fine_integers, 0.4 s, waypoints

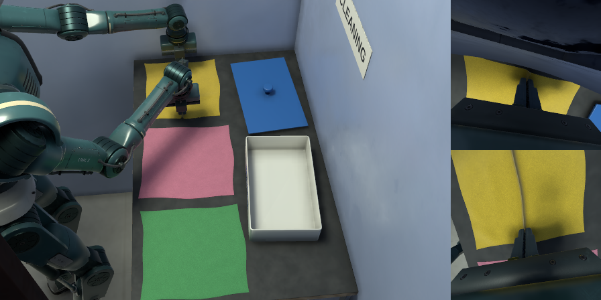R 521 11 17, 12 22 -97, 90 -43 1, 2. L 618 190 16, 5 7 -100, 90 -43 1, 2. Base. Camera 64 -941 1206, 33 51 -80, 84 -54 0
52052,1132,1733,-25324,-16048,-3356,205,61783,19007,1586,-26239,-16580,-1202,249,0,0,0

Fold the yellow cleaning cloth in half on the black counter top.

53789,159,9649,-26347,-17203,-5106,145,63620,18063,9397,-27309,-17557,-2698,527,6,3,1
